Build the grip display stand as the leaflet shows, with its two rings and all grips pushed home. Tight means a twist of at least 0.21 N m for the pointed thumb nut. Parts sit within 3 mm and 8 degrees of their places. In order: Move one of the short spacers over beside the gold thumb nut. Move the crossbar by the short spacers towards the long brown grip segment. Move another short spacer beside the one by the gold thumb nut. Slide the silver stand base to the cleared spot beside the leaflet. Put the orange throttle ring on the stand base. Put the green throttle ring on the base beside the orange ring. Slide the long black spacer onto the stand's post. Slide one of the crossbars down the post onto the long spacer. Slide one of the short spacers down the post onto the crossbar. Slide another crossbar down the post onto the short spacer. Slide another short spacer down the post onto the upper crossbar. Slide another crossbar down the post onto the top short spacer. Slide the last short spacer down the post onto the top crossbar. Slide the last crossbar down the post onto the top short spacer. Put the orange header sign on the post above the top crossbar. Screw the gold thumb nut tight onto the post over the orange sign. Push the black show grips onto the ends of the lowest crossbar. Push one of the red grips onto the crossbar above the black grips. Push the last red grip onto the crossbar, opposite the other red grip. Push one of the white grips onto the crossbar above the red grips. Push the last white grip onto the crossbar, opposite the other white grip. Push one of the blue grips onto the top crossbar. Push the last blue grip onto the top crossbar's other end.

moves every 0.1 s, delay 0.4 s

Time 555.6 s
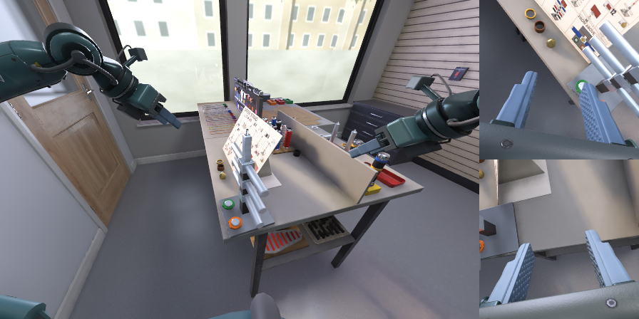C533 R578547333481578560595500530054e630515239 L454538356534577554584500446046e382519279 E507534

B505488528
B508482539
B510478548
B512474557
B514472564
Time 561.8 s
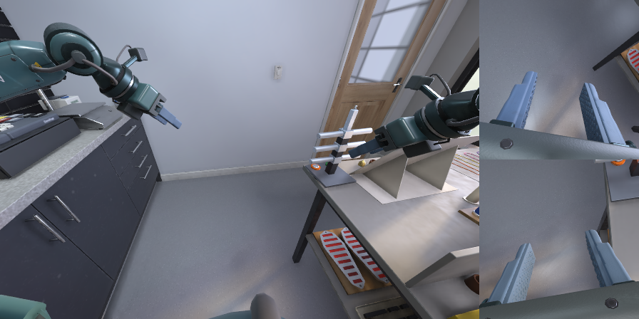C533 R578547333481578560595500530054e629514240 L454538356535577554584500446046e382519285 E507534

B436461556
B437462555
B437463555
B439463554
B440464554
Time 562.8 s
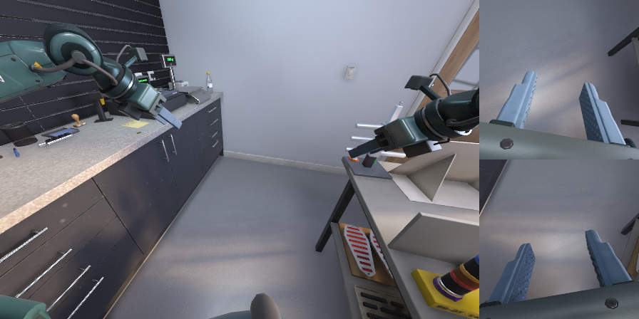C533 R578547333481578560595500530054e629514240 L454538356535577554584500446046e381519285 E507534

B447469546
B449470544
B451472542
B453473541
B455474540
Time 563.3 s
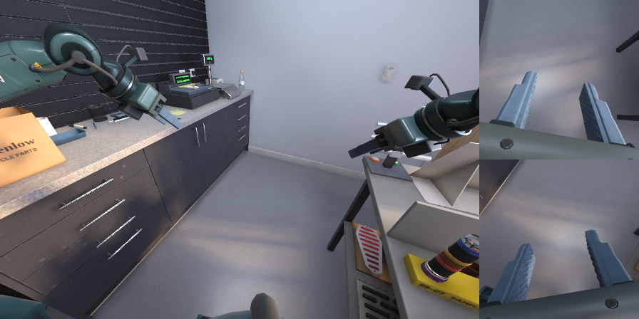C533 R578547333481578560595500530054e629514240 L454538356535577554584500446046e381519284 E507534

B458476537
B460477535
B462478533
B464480531
B467481528
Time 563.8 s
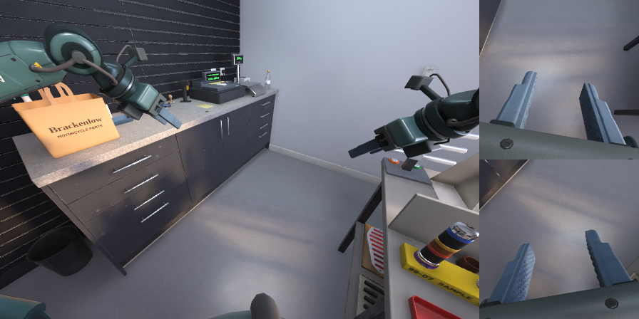C533 R578547333481578560595500530054e629514240 L454538356535577554584500446046e381519283 E507534

B470483526
B473485524
B475486522
B478487519
B481489516
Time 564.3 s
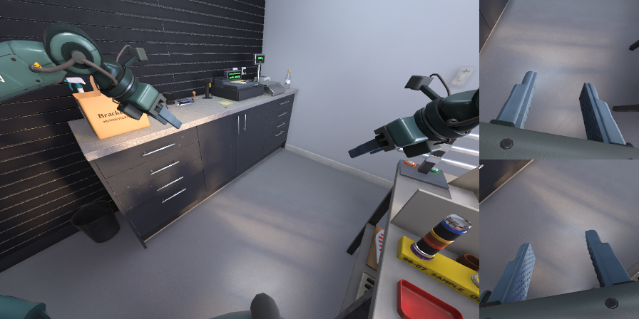C533 R578547333481578560595500530054e630514240 L454538356535577554584500446046e381519282 E507534

B484491514
B487493512
B490495509
B493497506
B496498503
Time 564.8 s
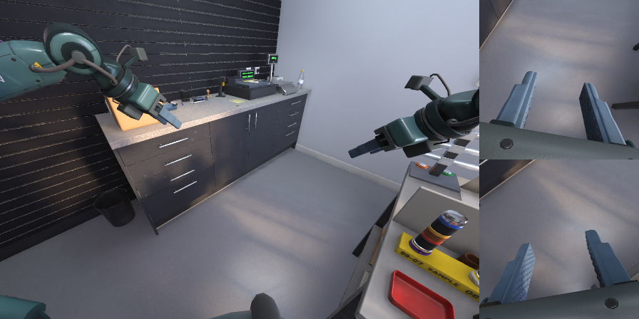C533 R578547333481578560595500530054e630514239 L454538356534577554584500446046e381519281 E507534

hold
hold
hold
hold
hold
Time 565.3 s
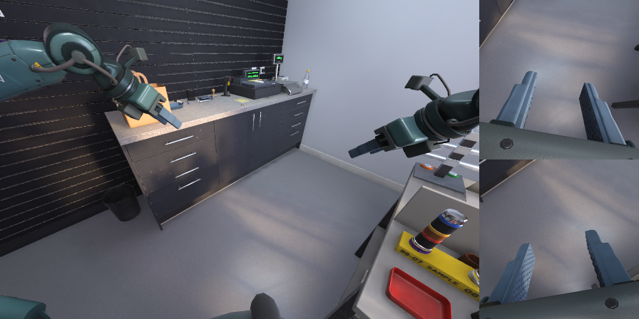C533 R578547333481578560595500530054e630514239 L454538356534577554584500446046e382519279 E507534

B500500499
B500497494
B499493487
B498489478
B497486469
B496482461
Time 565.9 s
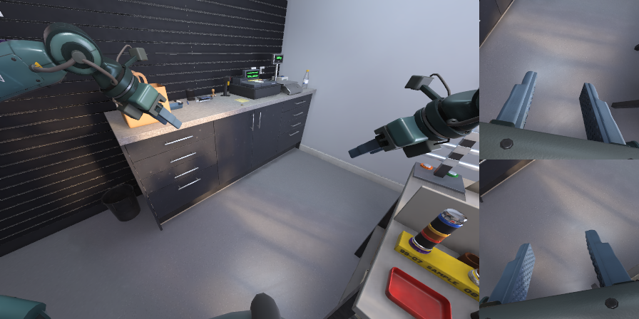C533 R578547333481578560595500530054e630514239 L455538356535577554584500446046e381519279 E507534

B496478455
B495475448
B494472441
B493470436
B493468431
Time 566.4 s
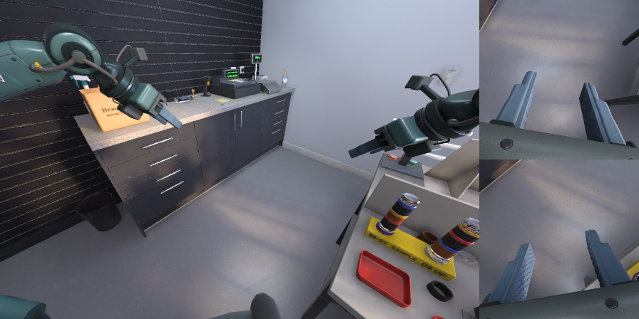C533 R578547333481578560595500530054e629514241 L455538356535577554584500446046e380519277 E507534

B492466427
B492464425
B491463423
B491463421
B491463420
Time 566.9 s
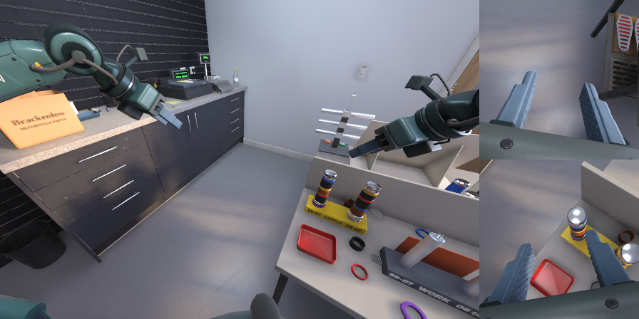C533 R578547333481578560595500530054e628514243 L455538356535577554584500446046e378519276 E507534

B492463421
B492464423
B492465426
B492467429
B493469434
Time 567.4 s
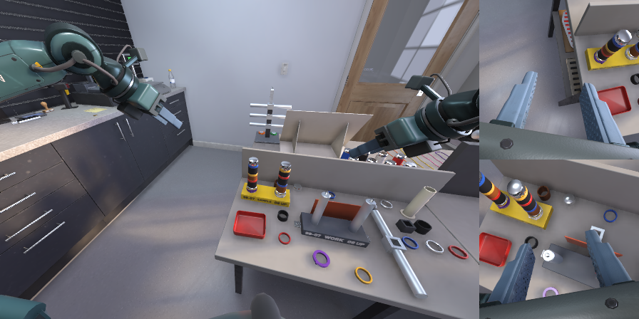C533 R578547333481578560595500530054e627514243 L454538356534577554584500446046e378519276 E507534

B494471438
B494473444
B495477450
B496480458
B497484465
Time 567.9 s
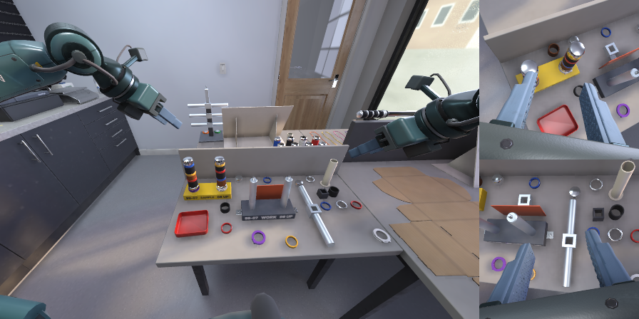C533 R578547333481578560595500530054e628515242 L454538356534577554584500446046e378519277 E507534

B498487473
B499491481
B499495490
hold
hold
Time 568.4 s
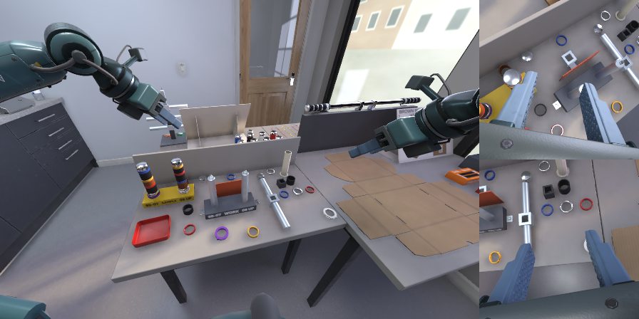C533 R578547333481578560595500530054e629515240 L454538356534577554584500446046e380519278 E507534

hold
hold
hold
hold
R495508508501500500496
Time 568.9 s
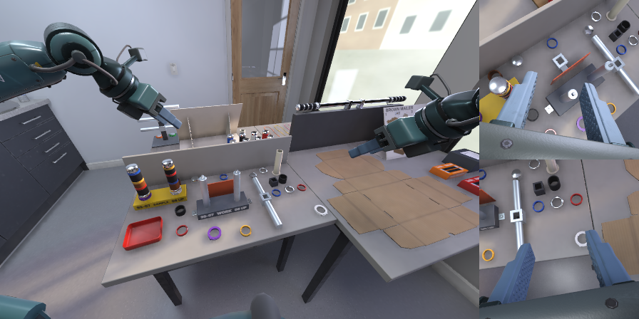C533 R578547333481578560595500530054e630514239 L454538356534577554584500446046e382519279 E507534

R489517517
R483528527502500501500
R479536534503500501500
R477540537503500501500
R476541539503500501500e479501543
R475541539503500501500e475503544
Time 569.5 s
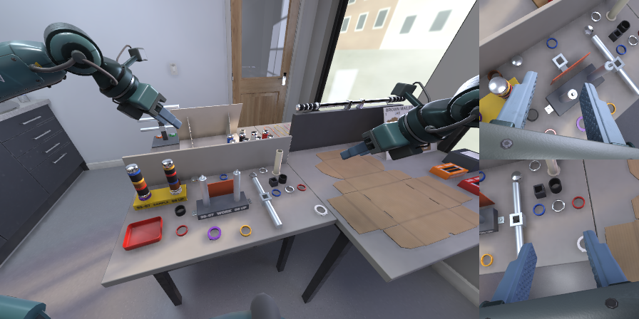C533 R575552339481577561595500530050e629514242 L454538356534577554584500446046e381519279 E507534

R475541539503500501500
R475541539504500501500
R475540540504500502500
R475540540503500502500
R476540539503500501500e465529535
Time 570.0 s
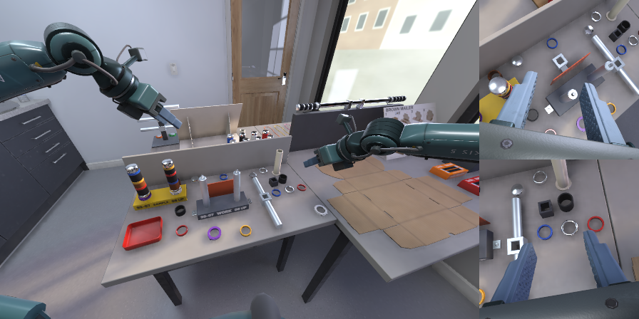C533 R562574360480574564595500530050e619514265 L454538356534577554584500446046e382519279 E507534

R477539539504500501500e462530532
R478536536504500501500
R483528528
R489518519502501500500
R496507510
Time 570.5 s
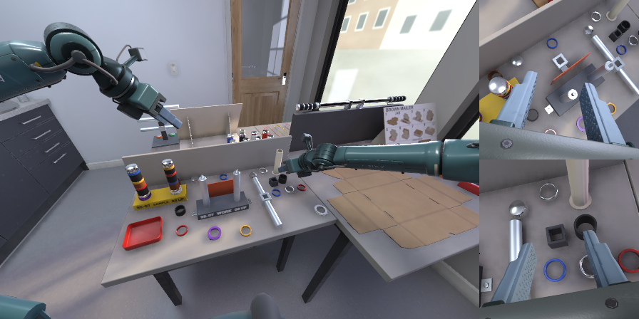C533 R549596382478570568595501531050e602527286 L454538356534577554584500446046e382519279 E507534

R499502503501500500500
hold
hold
R500512499500500500491
R500524498
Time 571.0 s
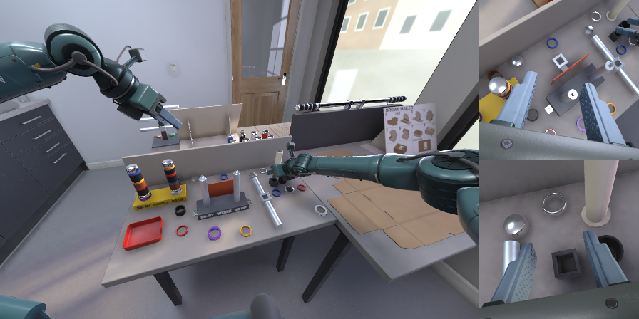C533 R542607393478567571595500530050e588539295 L454539356534577554584500446046e381519279 E507534

R500529499
R500528500
R500524499
R500517500e494510501
R500508500
R500502500
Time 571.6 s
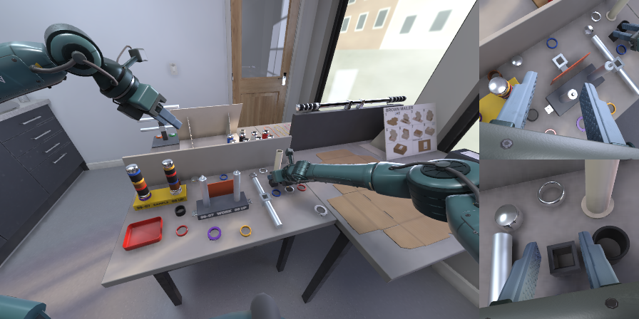C533 R542616392477567571595500531041e587545295 L454539356534577554584500446046e381519279 E507534

hold
R501500500500500500460
hold
hold
R500500500
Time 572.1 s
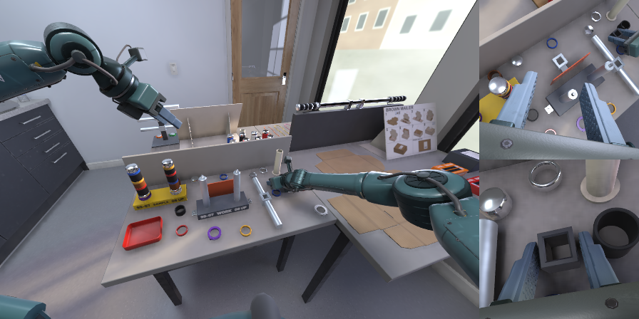C533 R542623392477567571595500530041e584550296 L454538356534577554584500446046e382519279 E507534

hold
hold
R500488500 L510505500500498500512
R500475500 L521510501501495500500
R502464497 L534517501502492499500
R504458493e516469495 L543522501502489499500
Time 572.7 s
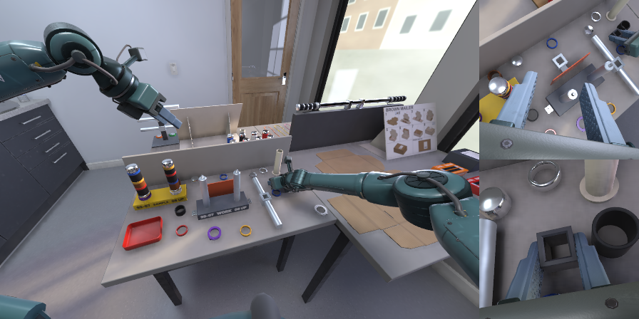C533 R542623392477567571595500530032e585550296 L454538356534577554584500446046e382519279 E507534

R507449488e521460490 L549524501502488499500
R510444484e524458485 L551524501502487499500
R511441482e524459481 L551525501502487499500
R510441481 L550525501502487499500
R510440482 L550525501502487499500
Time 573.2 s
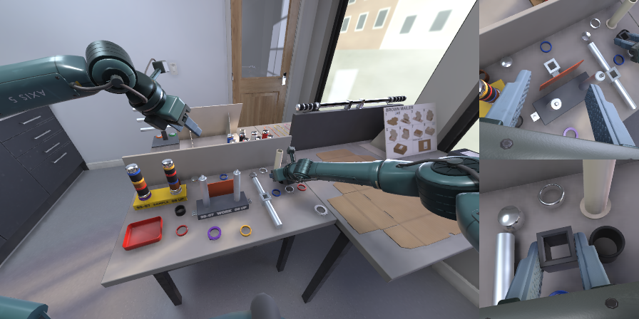C533 R543609391477567571595500530032e590539294 L468545356529576559590500456058e388516286 E507534

R510440482 L550526502502487499500e562498526
R510440482 L549528502503488500500
R510440482e513474476 L546531503503488500500
R510441483 L542537505502487499500
R509446484 L536542507502487499500
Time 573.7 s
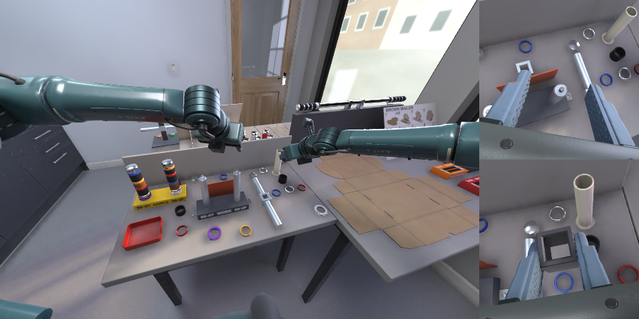C533 R548577381477567571595500530032e603519284 L497559356515573567598500479058e415511304 E507534

R507459488 L527547509502488500500
R505472492 L518551511503488500500
R502486497 L510553513503488500500
L505550513502489500500
L502538510501492500500
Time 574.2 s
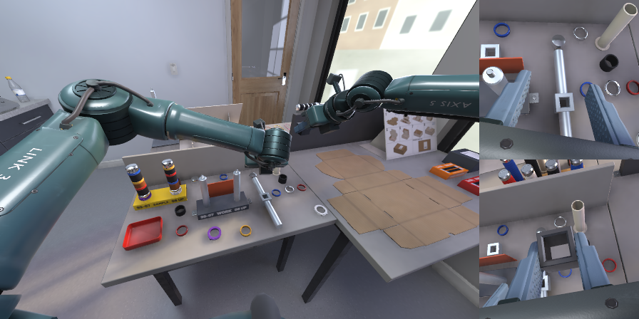C533 R553545370477567571595500531032e610506271 L521578359498570571600500503058e450519313 E507534

R500500500 L500525507501495500500
L499512504
hold
L499500500
hold
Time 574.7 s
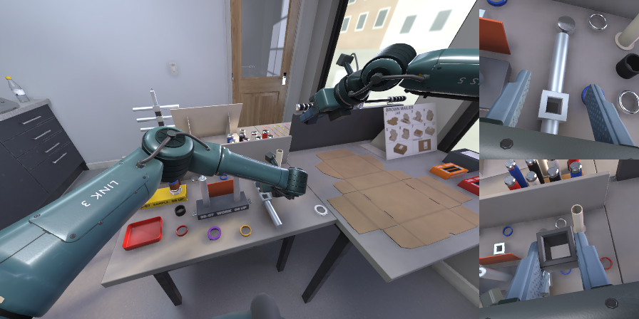C533 R555538368477567570595500531032e611504268 L527604364483567572597500523058e468538312 E507534

hold
hold
L500500501
hold
hold
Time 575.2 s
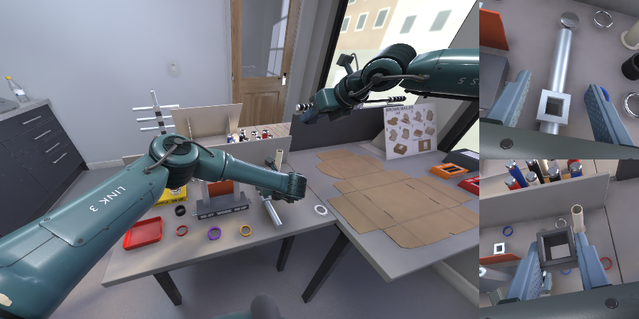C533 R555538368477567571595500531032e611504268 L527607365482567572597500525058e469540312 E507534

hold
L502508499
L503517498e508507497
L503527499
L502532499
L501529499
L501521500
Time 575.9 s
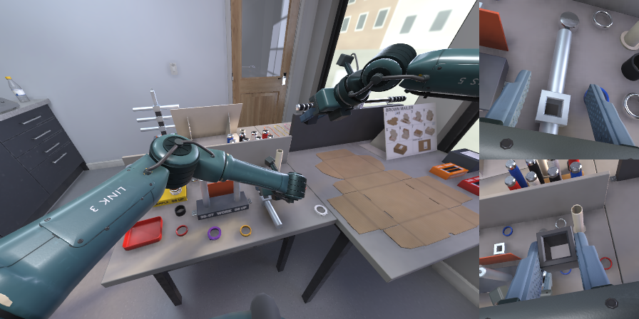C533 R555538368477567571595500531032e611504268 L527608365482567572597500525058e470541312 E507534

L500516500
L500512500
L500507500
hold
hold
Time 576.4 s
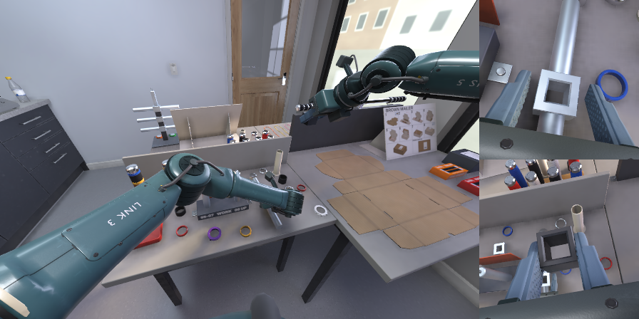C533 R555538368477567571595500531032e611504268 L528623365481567572597500525058e474550309 E507534

L500500499499500500460
L500500500500500500460
L500500500500500500460
L500500500500500500460
L500500500500500500490
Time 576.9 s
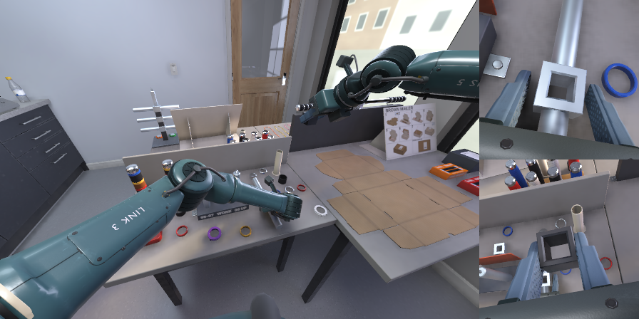C533 R555538368477567571595500531032e611504268 L528627365482567572597500525058e475553309 E507534

L500500500500500500490
L500500500500500500490
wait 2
L500488500
L500475500
L498459502500503500500
L495450501499507500500
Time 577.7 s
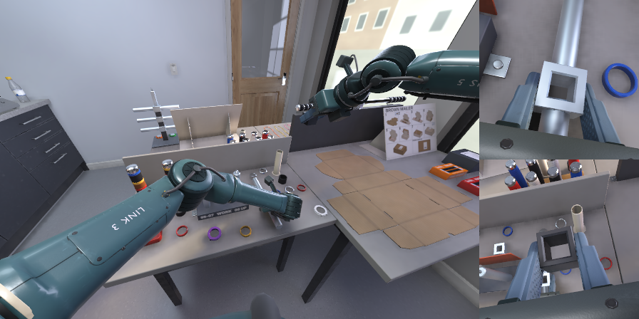C533 R555538368477567571595500531032e611504268 L528627365481567572597500525040e475553309 E507534

L492443502498511500500
L490441503498514500500
L489440504498515500500e462458503
L489440504497515500500e461459498
L487439503497516500500e461463495
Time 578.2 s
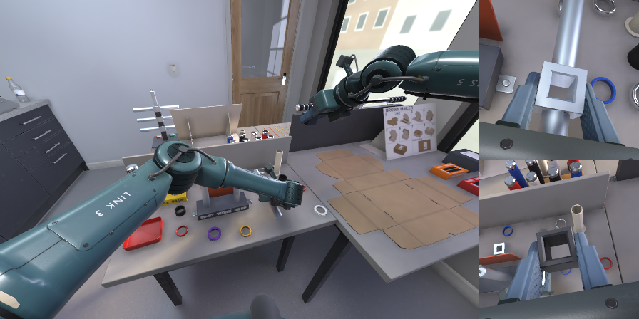C533 R555538368477567571595500531032e611504268 L527612365485568572598500520040e468542312 E507534

L485440504498516500500e459468492
L480443505498515500500e459475490
L474449506497515500500e457482489
L463463509497516501500e450491487
L452478512498517501500e447502486
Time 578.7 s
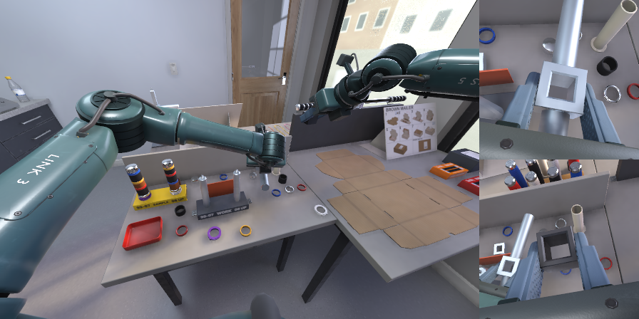C533 R555538368477567571595501531032e611504268 L521579367506572569600500491040e447519313 E507534

L448491513498516501500e448510485
L450497512498514501500e456512485
L462499509499510501500
L475499506500507501500
L488499503
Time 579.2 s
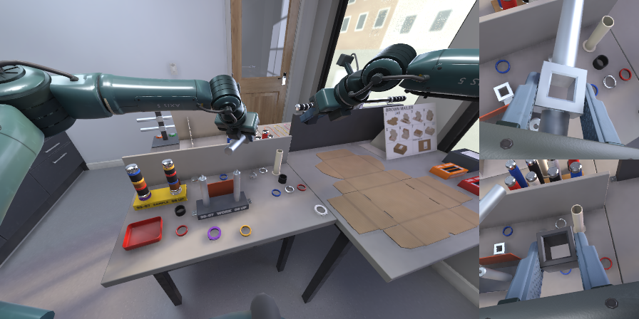C533 R555538368477567571595500531032e611504268 L503556372525575561592500462040e421512307 E507534

L496499501500501500500
hold
hold
hold
B501502502
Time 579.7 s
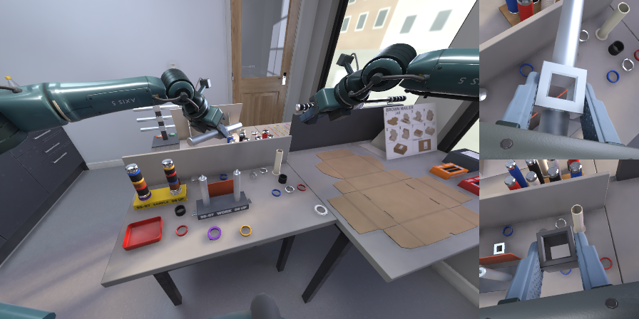C533 R555538368477567571595500531032e611504268 L485556376534577554584500446040e406517302 E507534

B501505506
B502508511
B504512515
B505515519
B505518522
B506521526
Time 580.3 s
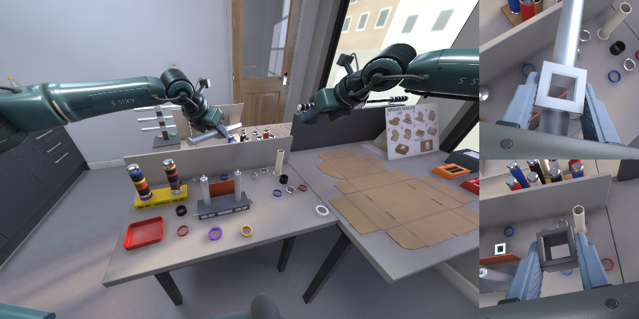C533 R555538368477567571595501531032e611504268 L485556376534577554584500446040e405517302 E507534

B507523530
B508526534
B508529537
B508531539
B509533541
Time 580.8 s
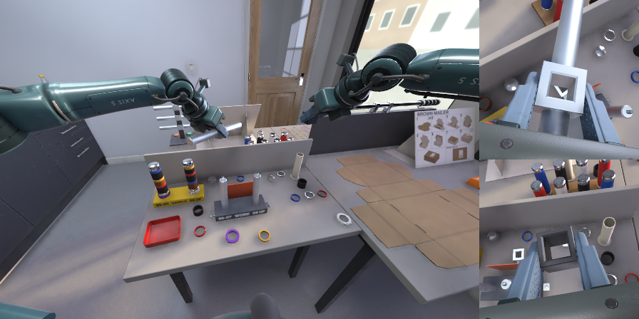C533 R555538368477567571595500531032e611504268 L485556376534577554584500446040e405517302 E507534

B510535544
B510536546
B510537547
B510538548
B510539549
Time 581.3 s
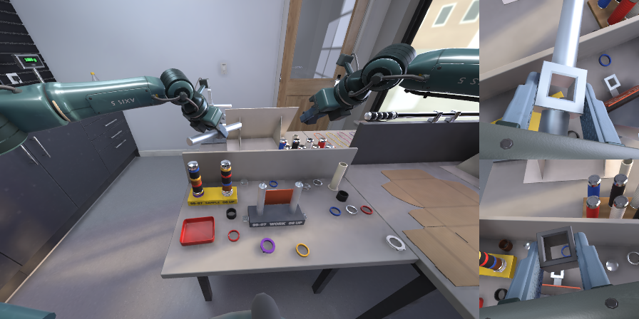C533 R555538368477567571595500531032e611504268 L485556376534577554584500446040e405517302 E507534

B510539550
B511539550
B511539549
B510538548
B510537547
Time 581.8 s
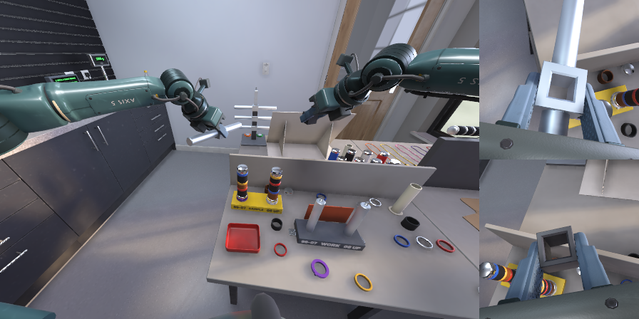C533 R555538368477567570595500531032e611504268 L485556376534577554584500446040e405517302 E507534

B510536546
B510535544
B509533542
B508531540
B508529537
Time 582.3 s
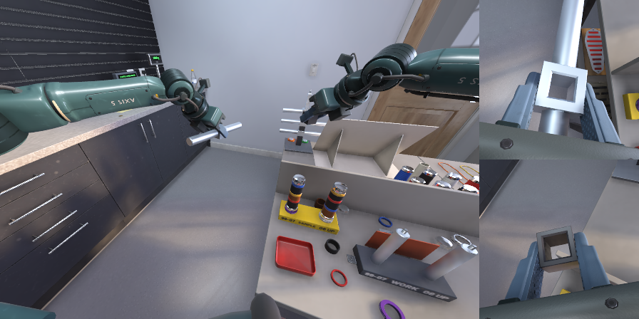C533 R555538368477567570595500531032e611504268 L485556376534577554584500446040e406517302 E507534

B508527533
B507524530
B506521527
B505518523
B504514519
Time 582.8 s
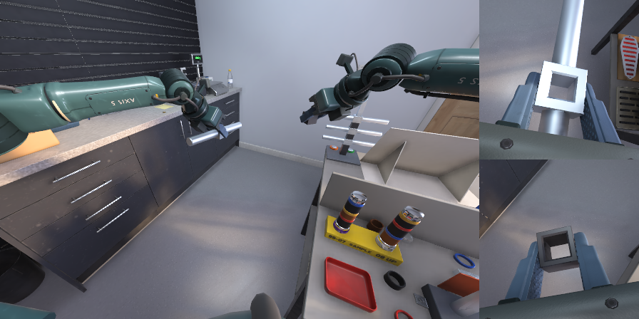C533 R555538368477567571595500531032e611504268 L485556376534577554584500446040e406517302 E507534

B504511515
B503508511
B502505506
hold
hold
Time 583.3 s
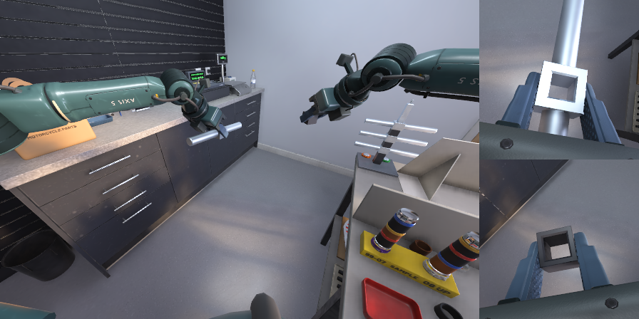C533 R555538368477567570595500531032e611504268 L485556376534577554584500446040e406517302 E507534

hold
hold
hold
hold
hold
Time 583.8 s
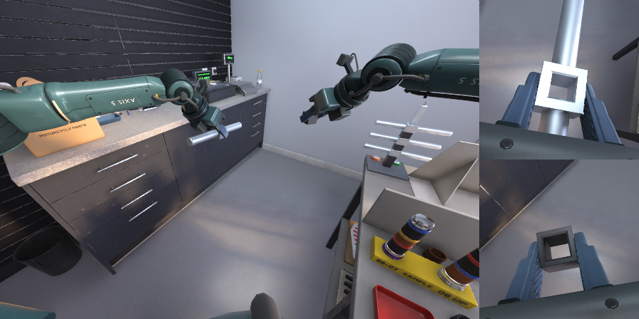C533 R555538368477567571595500531032e611504268 L485556376534577554584500446040e405517302 E507534

B501501498
B505503494
B511505489
B517508484
B522511478
B526513472
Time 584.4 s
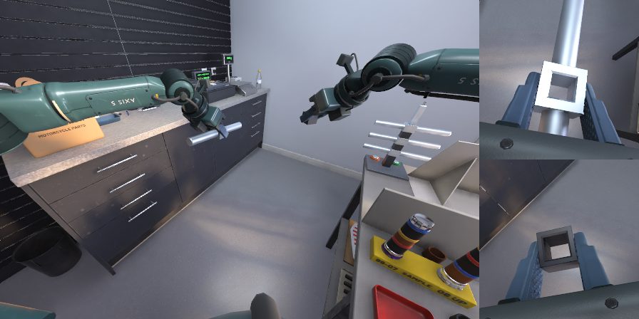C533 R555538368477567571595500531032e611504268 L485556376534577554584500446040e405517301 E507534

B531516467
B536518463
B541520458
B545521453
B548523449
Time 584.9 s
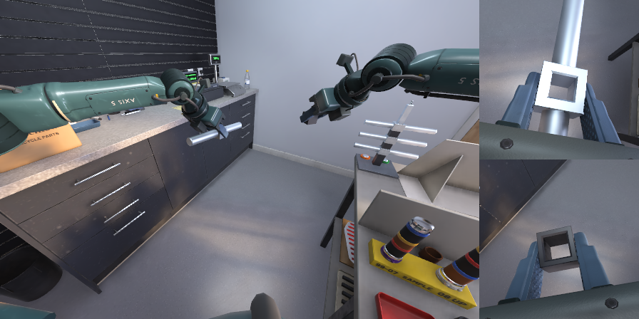C533 R555537368477567571595500531032e611504268 L485556376534577554584500446040e405517299 E507534

B552524446
B556526443
B558527440
B560528438
B563528435
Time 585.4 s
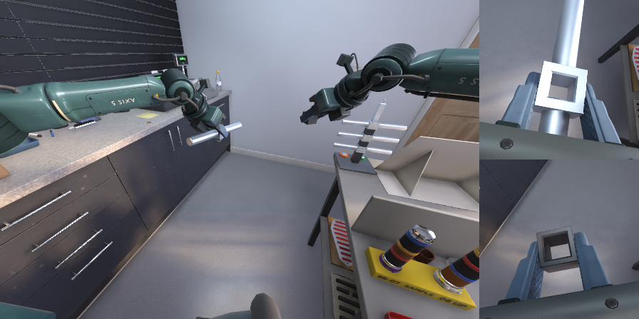C533 R555538368477567571595500531032e611504268 L485556376534577554584500446040e405517297 E507534

B564529434
B566530433
B566530433
B566530432
B566530431
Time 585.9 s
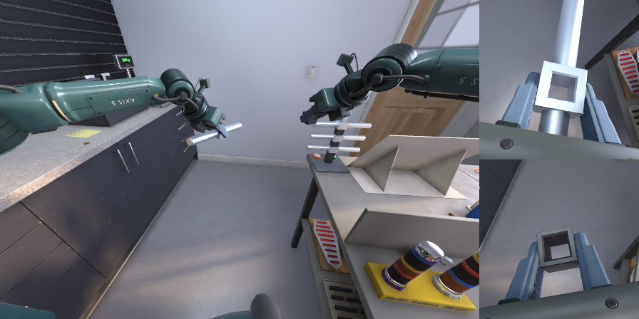C533 R555537368477567571595500531032e611504268 L485556376534577554584500446040e405517296 E507534

B566530432
B564529434
B562528436
B560527438
B558527440
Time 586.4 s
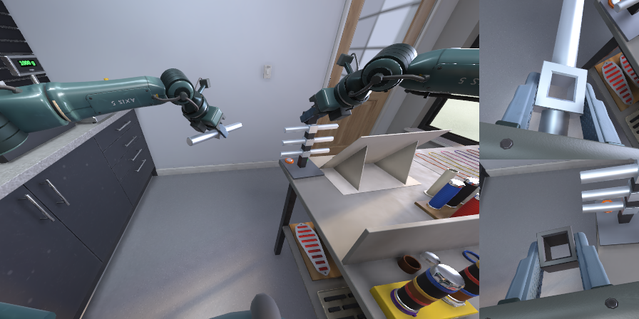C533 R555538368477567571595500531032e611504267 L485556376534577554584500446040e405517296 E507534

B555526443
B552524447
B548522451
B544521454
B539520458
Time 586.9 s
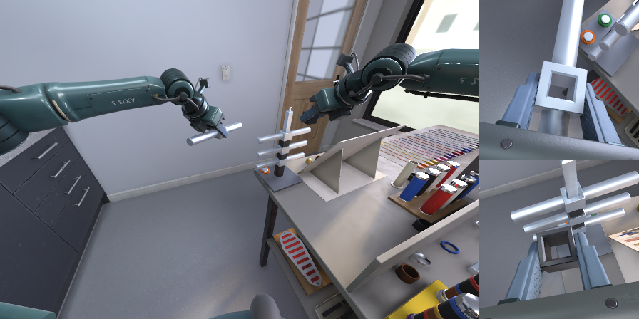C533 R555538368477567571595500531032e611504267 L485556376534577554584500446040e405517296 E507534

B535517463
B530515468
B526513473
B521511479
B515508484
